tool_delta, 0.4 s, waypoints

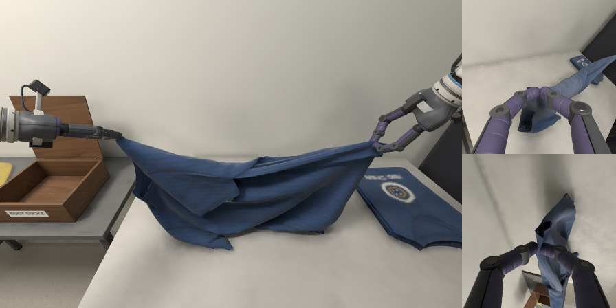R 357 254 402, -27 90 34, -15 31 -94, 0, tips 0 -9 144, 0 7 142. L -277 227 391, 66 46 59, 75 -41 -52, 0, tips 0 8 148, 0 -7 148. Base. Head 0 35. Camera 590, 0 58 81, 100 0 0

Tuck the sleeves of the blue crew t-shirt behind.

R522500575496506498500t500525485i500467478 L499491521503500500500t500465476i500545464
